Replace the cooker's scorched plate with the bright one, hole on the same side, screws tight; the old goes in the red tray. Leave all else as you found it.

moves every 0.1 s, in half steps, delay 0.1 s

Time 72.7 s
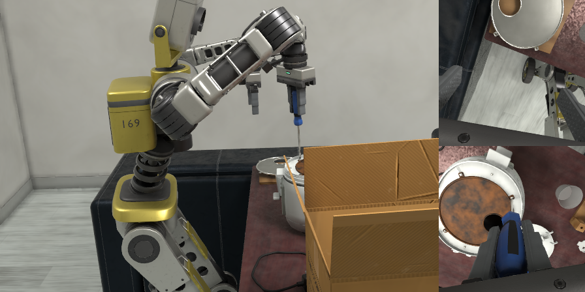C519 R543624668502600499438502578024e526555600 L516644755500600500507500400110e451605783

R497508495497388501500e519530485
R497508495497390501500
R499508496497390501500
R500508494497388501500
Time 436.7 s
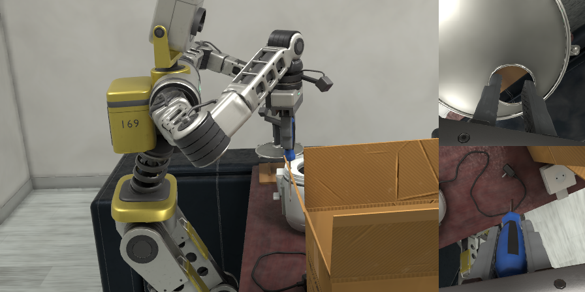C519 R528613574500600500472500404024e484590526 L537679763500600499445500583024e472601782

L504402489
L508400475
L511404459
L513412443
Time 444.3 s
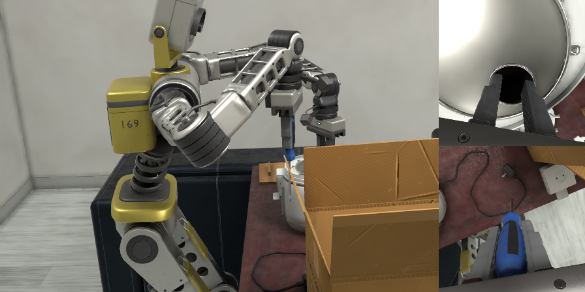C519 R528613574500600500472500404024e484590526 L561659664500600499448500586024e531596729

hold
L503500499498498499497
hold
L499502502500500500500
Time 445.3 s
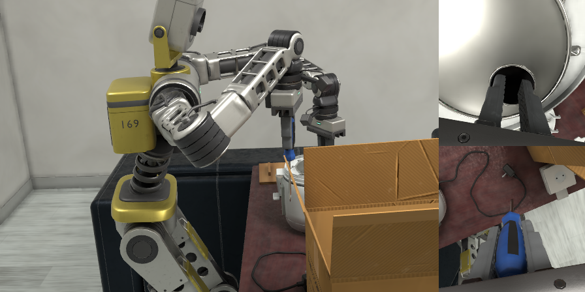C519 R528613574500600500472500404024e484590526 L561659664500600499448501586016e531596729

L492464498503494499500
L487464496503472499500
L484480497500444500500e497480503
L481492494500428500500
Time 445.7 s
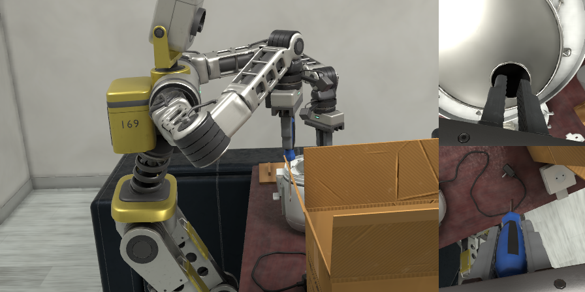C519 R528613574500600500472500404024e484590526 L560653663500600500441500580014e531593729

L479496493500422500500
L475498492500422500500
L475498494499422502500
L475498492499422502500
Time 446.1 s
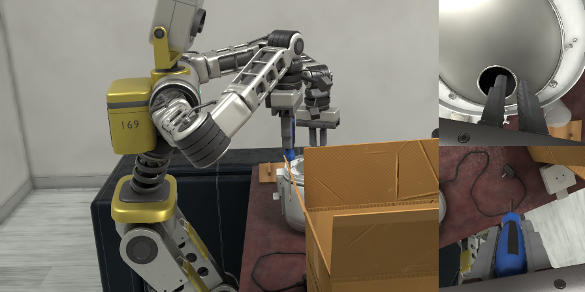C519 R528613574500600500472500404024e484590526 L555652662501600500407500537014e531591730

L475498492500422500500e499486496
L475498492500422500500
L473498494500422500500
L473500492500422500500
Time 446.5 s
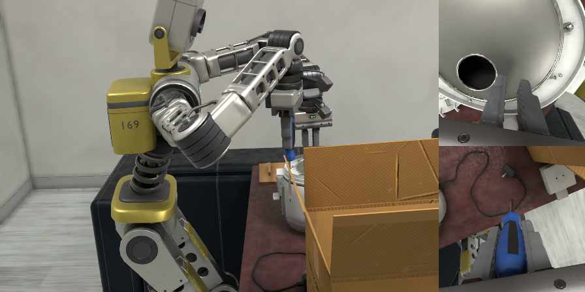C519 R528613574500600500472500404024e484590526 L550652660500600500402500480014e531589730

L475500492499422502500
L475498492499424502500e500486494
L475498492500424500500
L475498492500422500500
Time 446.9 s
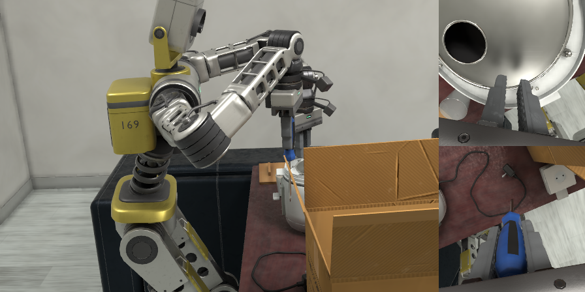C519 R528613574500600500472500404024e484590526 L544651659500600500429500430014e531587729

L475498492500422500500
L475498492500424500500
L475500494500426500500e499488496
L478500495500438500500e499488496
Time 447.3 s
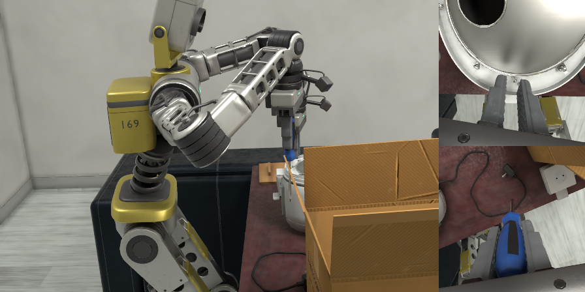C519 R528613574500600500472500404024e484590526 L538651657500600500485500401014e531584728

L485498495499454502500e499490496
L492500498499472502500
L496500499
hold
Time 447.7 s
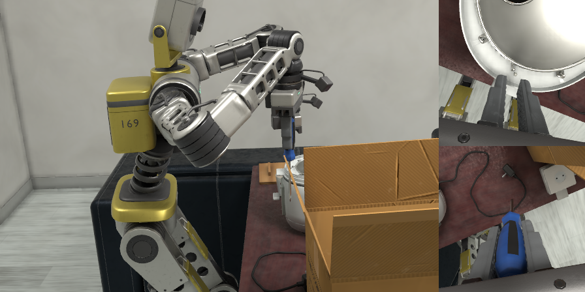C519 R528613574500600500472500404024e484590526 L536651656500600500514500401014e530583727

hold
L502504501498502512500
L502508501499504525500
L502512501498506535500
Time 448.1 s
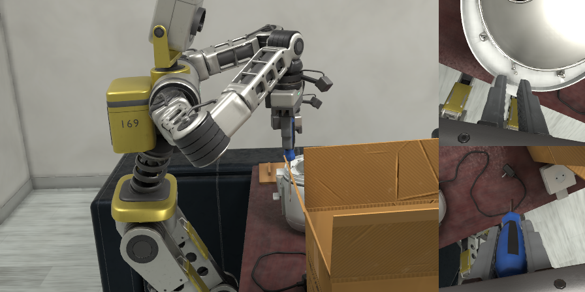C519 R528613574500600500472500404024e484590526 L535651656497600500514500401014e531584727

L500512500496508541500
L500512500495508544500
L500510500495508542500
L500508500498506533500
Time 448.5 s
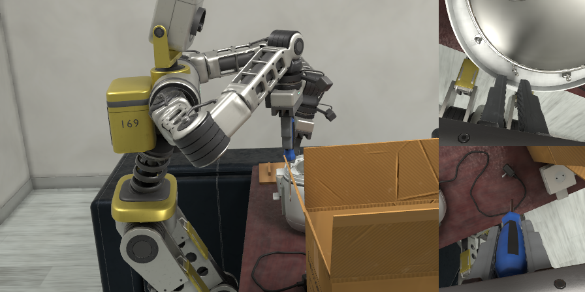C519 R528613574500600500472500404024e484590526 L536654656468595498509501400014e532593726

L500504500499504523500
L500502500498502512500
hold
L500500500500500500500
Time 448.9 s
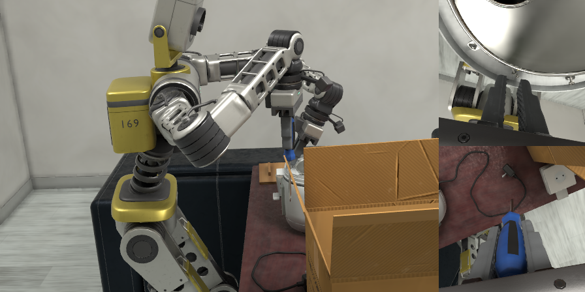C519 R528613574500600500472500404024e484590526 L536655656450587498505500400014e533598723

hold
hold
L500506500
L500510500
L499512502
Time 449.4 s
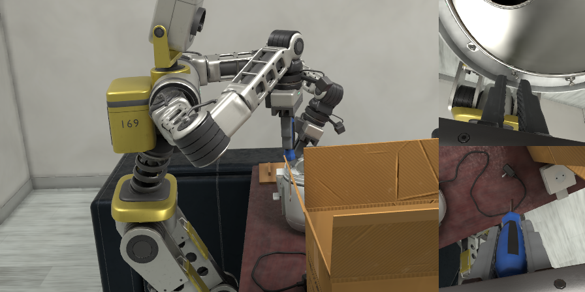C519 R528613574500600500472500404024e484590526 L535655656450587498505500400014e533599723

L500510500
L500506500
L500502500
hold
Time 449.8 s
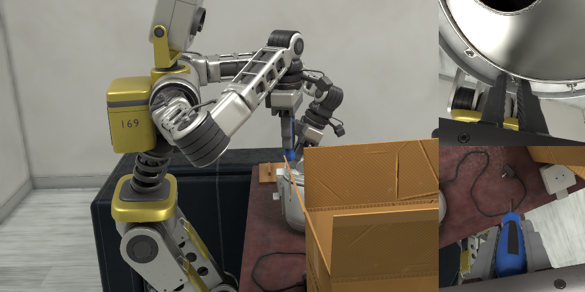C519 R528613574500600500472500404024e484590526 L535657656450587497505500400014e533600723

hold
L500502500500500500497
hold
L499502502502500501497
hold
L499502502500500500497
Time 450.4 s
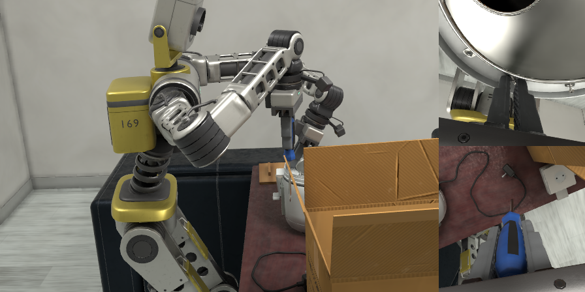C519 R528613574500600500472500404024e484590526 L536657656450587497505500400007e533600722

hold
hold
hold
hold
L498502499500500500507
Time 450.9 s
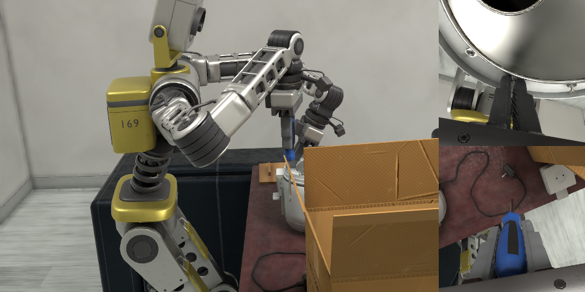C519 R528613574500600500472500404024e484590526 L536657656450587497505500400004e533600723

hold
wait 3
L498498499
L496492499
L496484499
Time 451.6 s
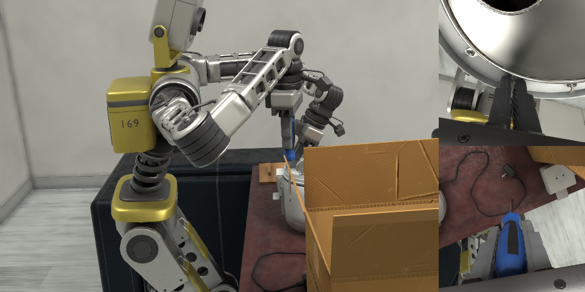C519 R528613574500600500472500404024e484590526 L535657656450587497505500400005e533600723

L498476499
L500466500e501476498
L502458501
L502458501
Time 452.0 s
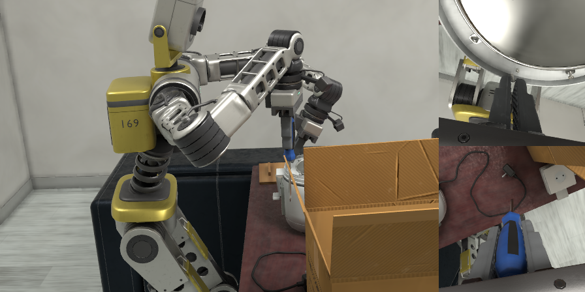C519 R528613574500600500472500404024e484590526 L535652656450587497506500400005e533597723

L502466501
L502480501
hold
hold
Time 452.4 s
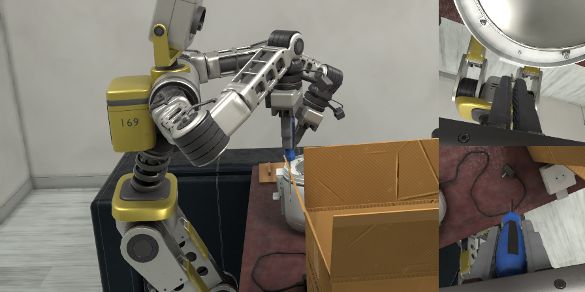C519 R528613574500600500472500404024e484589526 L535645656451587497505500400005e533593723

L498500527500492500500
L495500555501484498500
L495500582501478498500
L496500595501474498500e458490602
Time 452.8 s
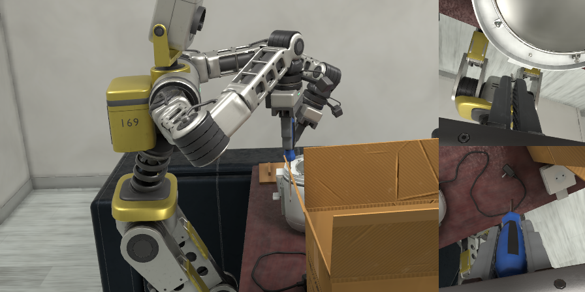C519 R528613574500600500472500404024e484589526 L535645662451587495511500401005e531593730

L494500601501472498500
L493498603503472499500
L495498603503472499500
L495502603503472499500
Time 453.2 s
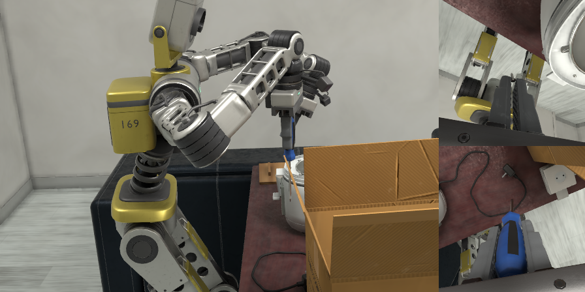C519 R528613574500600500472500404024e484590526 L534645683455588485531500405005e520592752

L495508603501472498500
L498514602501470498500
L498524600503468499500
L499536596503468499500e428510544
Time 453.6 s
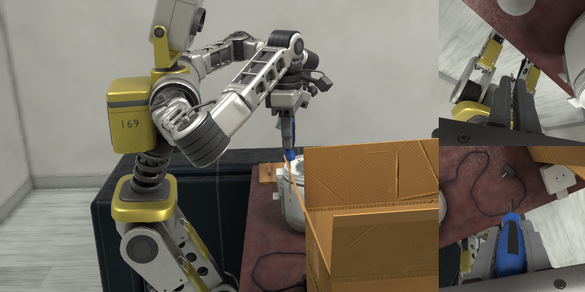C519 R528613574500600500472500404024e484590526 L533646705461589476552500414005e503594769

L502548593503468499500
L506554590503466499500
L505560585503466499500
L505564583501468498500
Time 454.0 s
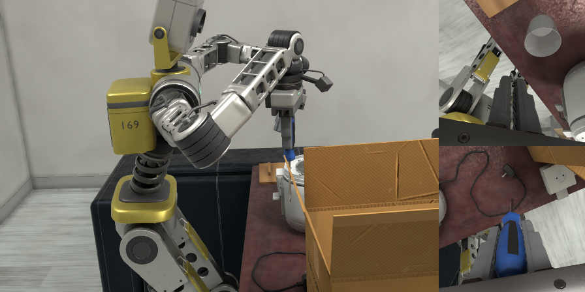C519 R528613574500600500472500404024e484590526 L533657728469589467573501432005e485599779

L507566580501466498500
L507566573503466499500
L505560558503472499500
L504552541503482499500
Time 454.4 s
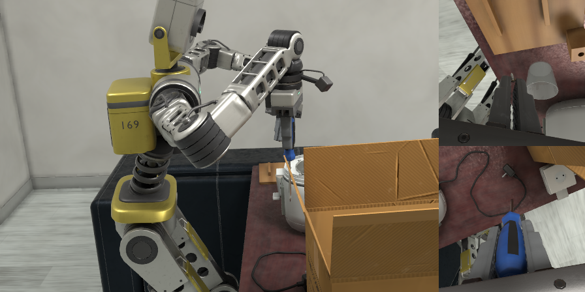C519 R528613574500600500472500404024e484590526 L534670743478590462587500450005e479601781

L501550530503490499500
L502550521e509506497
L501550511500500500500e516508495
L501550503e521506494
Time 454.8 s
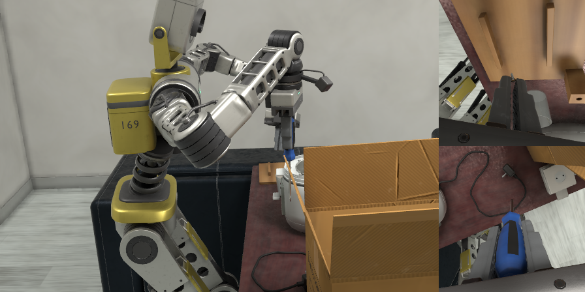C519 R528613574500600500472500404024e484590526 L535682751482590461591500458005e480604780

L500550500e519512493
L502540501
L500524500
L500508500
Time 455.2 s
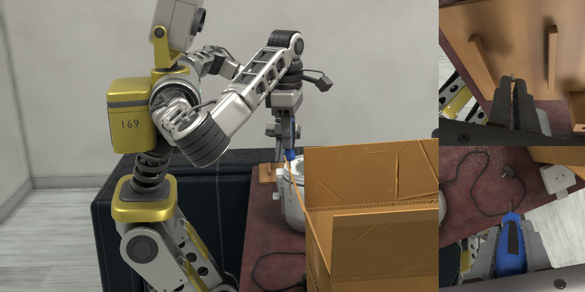C519 R528613574500600500472500404024e484590526 L535691751481590461591500458005e483606779

hold
hold
L500508500
L500518500
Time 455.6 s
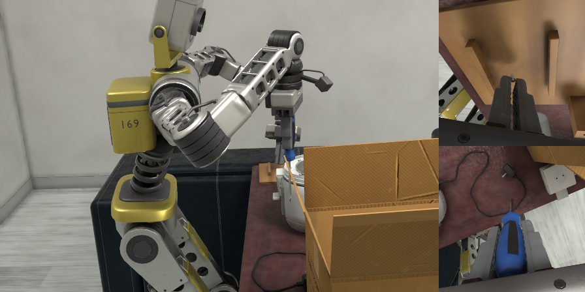C519 R528613574500600500472500404024e484590526 L535693751482590461591500458005e484606779

L500520500498500499500
L500518500
L500512500
L500508500
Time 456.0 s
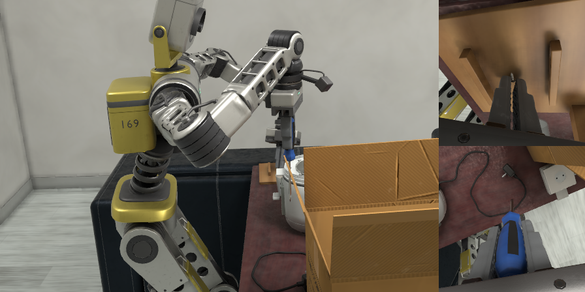C519 R528613574500600500472500404024e484590526 L535697751482590460591500458005e485608779

L500504500
hold
hold
L500502500500500500510
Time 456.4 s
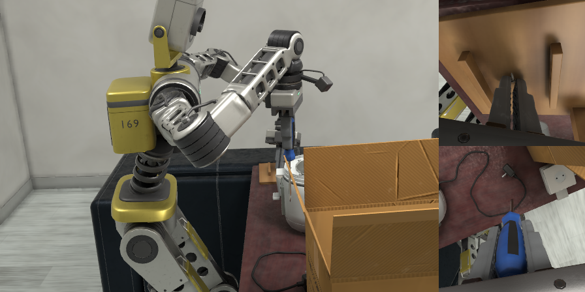C519 R528613574500600500472500404024e484590526 L535697751482590460591500458005e485608779

hold
hold
hold
hold
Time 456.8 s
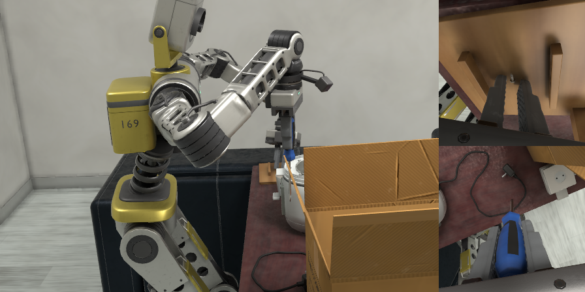C519 R528613574500600500472500404024e484590526 L535697751482590460591500458015e485608778

hold
hold
hold
hold
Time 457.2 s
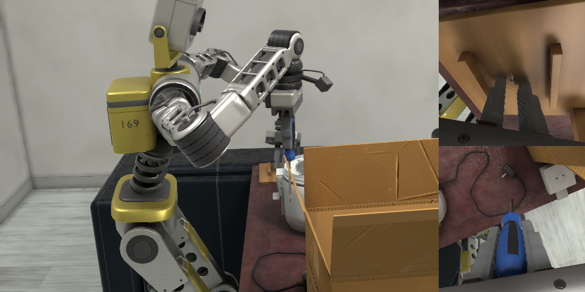C519 R528613574500600500472500404024e484590526 L535697751482590460591500458015e485608778

hold
L501496498506496500500
L501492498513490498500
L501492498521482494500
L502498501527474494500
